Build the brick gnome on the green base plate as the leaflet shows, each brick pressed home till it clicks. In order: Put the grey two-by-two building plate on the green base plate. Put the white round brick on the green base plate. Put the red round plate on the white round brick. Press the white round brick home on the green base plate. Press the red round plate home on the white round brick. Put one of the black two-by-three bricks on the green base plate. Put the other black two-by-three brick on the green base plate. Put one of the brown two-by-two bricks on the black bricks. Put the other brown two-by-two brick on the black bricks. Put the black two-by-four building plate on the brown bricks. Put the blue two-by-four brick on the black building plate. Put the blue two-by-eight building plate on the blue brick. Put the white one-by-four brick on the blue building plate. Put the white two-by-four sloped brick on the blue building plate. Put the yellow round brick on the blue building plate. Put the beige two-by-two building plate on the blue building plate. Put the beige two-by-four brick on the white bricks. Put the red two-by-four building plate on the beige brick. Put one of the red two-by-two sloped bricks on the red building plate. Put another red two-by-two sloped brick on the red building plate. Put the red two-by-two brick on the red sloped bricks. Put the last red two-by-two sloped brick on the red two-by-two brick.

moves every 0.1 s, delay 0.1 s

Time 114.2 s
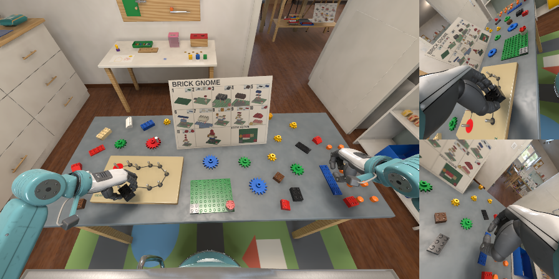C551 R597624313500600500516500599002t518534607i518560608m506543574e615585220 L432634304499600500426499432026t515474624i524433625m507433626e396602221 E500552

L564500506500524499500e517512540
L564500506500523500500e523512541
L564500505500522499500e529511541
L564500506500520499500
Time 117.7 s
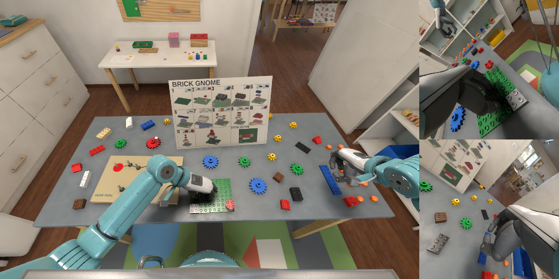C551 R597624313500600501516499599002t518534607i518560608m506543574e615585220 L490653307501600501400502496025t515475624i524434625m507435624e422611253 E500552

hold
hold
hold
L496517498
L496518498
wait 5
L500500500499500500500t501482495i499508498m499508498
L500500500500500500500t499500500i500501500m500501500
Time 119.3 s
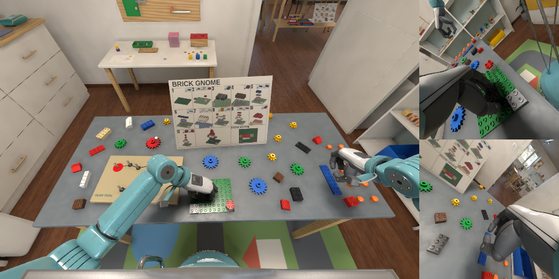C551 R597623313500600501516499599002t518534607i518560608m506543574e615585220 L490653306501600501400501497030t515477624i524432625m507432625e422611252 E500552

L500488500t500503500i500497500m500497500
R500500500 L500479500t500496500i500502501m500501501
L500484500t500494500i500504501m500504501
L500495500t500494500i500505500
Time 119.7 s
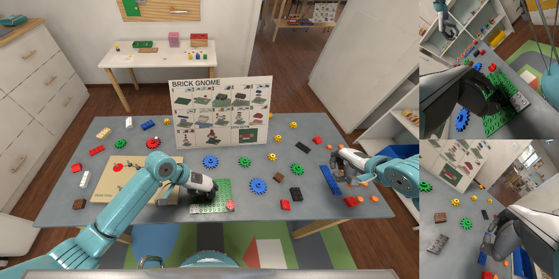C551 R597623313500600501516499599002t518534607i518560608m506543574e615584220 L490647306501600502400501496031t515477624i524431626m507431625e422611253 E500552

Lt500495500i500507500m500505500
L500501500t500495500i500507500m500506500
L500501500t500495500i500506500m500506500
L500502500t500496500i500506500m500506500
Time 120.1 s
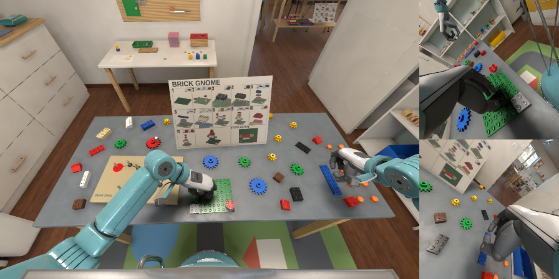C551 R597623313500600500516499599002t518534607i518560608m506543574e615584220 L490647306501600501400501496016t516470625i524439626m507438626e422611253 E500552

Lt499495500m500505500
Lt499495500
Lt500499499i500502499
Lt501495498i499504498m499504498
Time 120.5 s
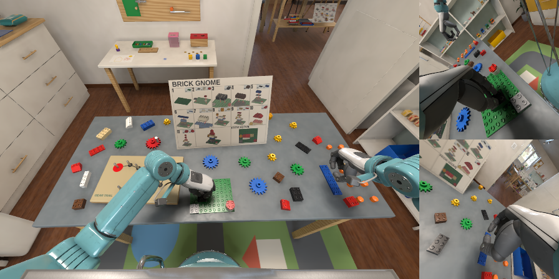C551 R597623313500600500516499599002t518534607i518560608m506543574e615584220 L490648306501600501400501496008t515466625i524444626m507442626e422611253 E500552

Lm499503498
L500503500m499503498
L499506499t500497499i500501500
L499508499i500501500
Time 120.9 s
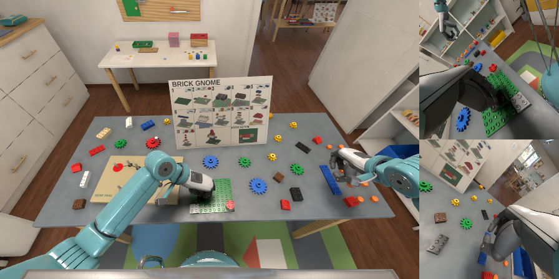C551 R597623313500600501516499599002t518534607i518560608m506543574e615585220 L490648306501600502400501496001t516462623i523447624m506446624e422611253 E500552

L498511499
L498514498
L497516498
L497517498i500503499m500503499
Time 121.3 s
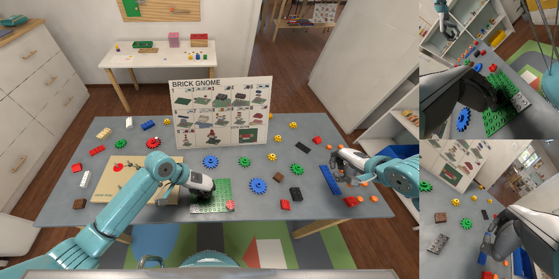C551 R597624313500600501516499599002t518534607i518560608m506543574e615585220 L490648307502600502400502496001t516460622i523445625m506443625e421611254 E500552

L498516499499500500500i500500499
L496516498i500498501
L496517498i500500501
hold
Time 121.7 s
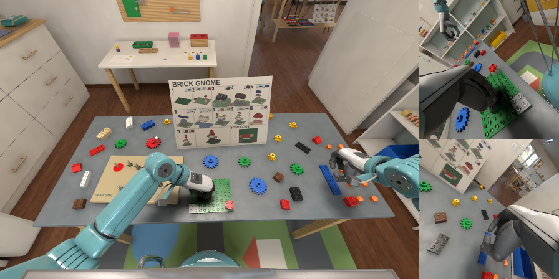C551 R597624313500600501516499599002t518534607i518560608m506543574e615585220 L491649306503600502400503496000t516459622i523449623m506447624e421611253 E500552

hold
Li500497501
hold
L500501501500500500500
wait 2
L499502498
